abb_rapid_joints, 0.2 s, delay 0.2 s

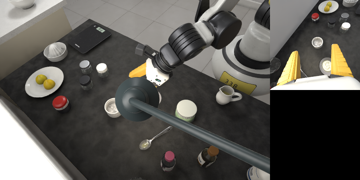R joints 20 18 139 -21 56 -142, 555 -274 153, 42 -47 -78, -78 -63 -4, 111. Torso joints 22. Camera 785 -10 666, -39 -41 -82, -63 77 -9
MoveAbsJ [19.9,18.2,138.9,-21.1,56.4,-141.8], vmax, fine, tool0;
g_MoveTo 110.9;
Set_torso [22.1];

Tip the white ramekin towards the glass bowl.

MoveAbsJ [26.4,33.5,142.5,-13.9,57.0,-155.2], vmax, fine, tool0;
g_MoveTo 111.0;
